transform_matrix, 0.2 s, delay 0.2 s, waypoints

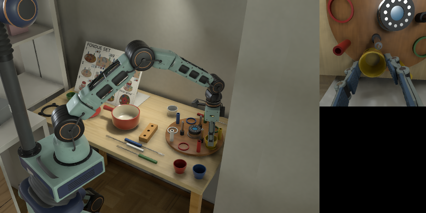R 569 -281 69, 3 -5 -100, 85 53 0, 55. Base. Camera -423 -888 997, 61 57 -56, 69 -72 1
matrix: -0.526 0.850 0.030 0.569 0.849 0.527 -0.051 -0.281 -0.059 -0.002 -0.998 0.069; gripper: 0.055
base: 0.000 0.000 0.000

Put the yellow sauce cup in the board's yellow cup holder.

matrix: -0.527 0.850 0.004 0.570 0.850 0.527 -0.009 -0.283 -0.010 -0.002 -1.000 0.065; gripper: 0.046
base: 0.000 0.001 0.000
